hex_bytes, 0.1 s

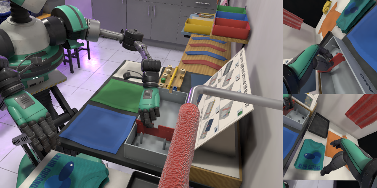R -263 466 458, -1 100 0, 84 1 -55, 96, tips 15 -12 123, 21 106 124, 4 106 125, -13 107 122, -28 104 102. L 57 575 638, 25 96 -15, 30 7 95, 0, tips 15 -41 124, 24 -54 125, 6 -55 125, -10 -43 56, -22 -42 51. Base. Camera 664, 3 57 82, 100 -4 0

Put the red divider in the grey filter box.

800800800800800800000800800800800800800800800800800800800800800800807802819800800800FE7800800800800800800800800800800800800800800800800800800
